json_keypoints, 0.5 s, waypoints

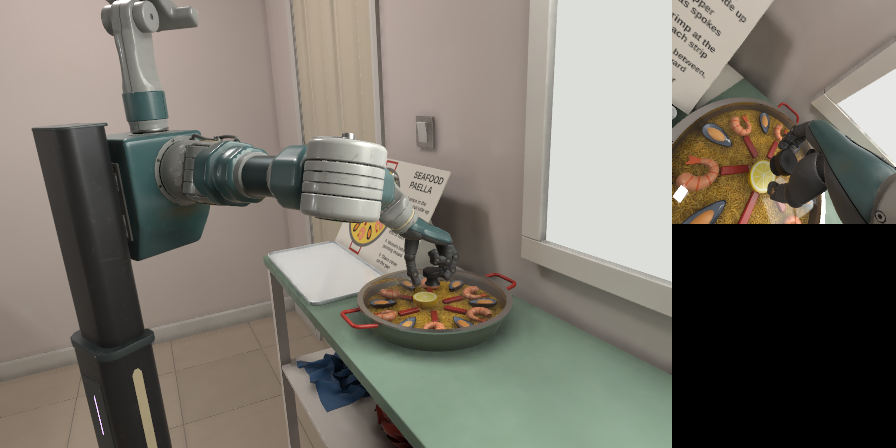R 368 -418 95, 0 -7 -100, 87 -49 4, 50, tips 15 15 124, 24 79 126, 6 79 126, -10 41 64, -22 40 57. Base. Camera -451 -848 475, 75 61 -27, 61 -79 -7
{"arm": {"points": [368.1, -409.0, 214.5, 337.9, -400.4, 93.5, 398.4, -434.9, 96.1], "thumb": [14.7, 14.7, 124.4], "index": [23.9, 79.2, 125.7], "middle": [5.9, 79.4, 125.7], "ring": [-9.6, 40.9, 64.0], "little": [-21.8, 39.9, 57.3]}, "base": [0.0, 0.0, 0.000]}

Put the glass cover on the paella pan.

{"arm": {"points": [369.1, -409.9, 271.5, 339.0, -401.3, 150.5, 399.4, -435.8, 153.1], "thumb": [14.9, 14.2, 124.1], "index": [23.8, 79.8, 125.2], "middle": [5.9, 79.3, 125.7], "ring": [-9.6, 39.8, 65.9], "little": [-20.9, 38.8, 59.8]}, "base": [0.0, 0.1, 0.000]}
